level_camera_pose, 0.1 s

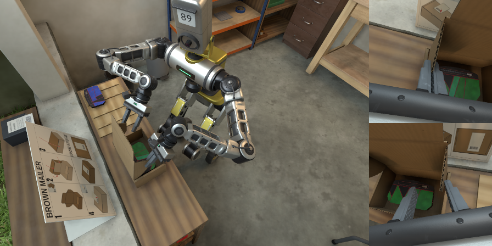R -228 773 534, -43 69 -59, -82 -2 57, 50. L -132 792 365, -59 71 -37, -53 0 85, 2. Base. Camera 1681, 2 81 58, 100 -2 0
R443693383457569441418498557050 L467698341441571463447500585002 B500500500

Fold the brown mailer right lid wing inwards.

R446696386466568435410496543050 L469702343432560457447500585000
